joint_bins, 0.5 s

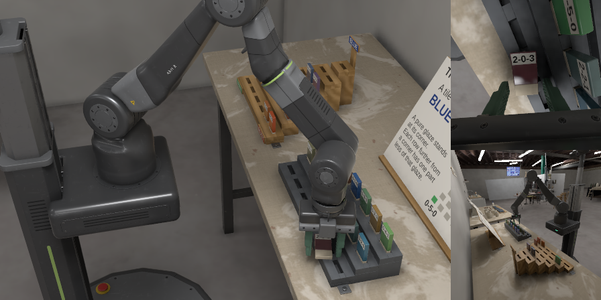R joints 35 51 85 0 44 -108, 448 -347 859, 0 0 -100, 96 -29 0, 52. Torso joints 487. Base. Camera 88 -1206 1802, 14 79 -59, 98 -20 -3

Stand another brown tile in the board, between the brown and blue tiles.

129 128 128 130 127 126 27 128 128 128 128
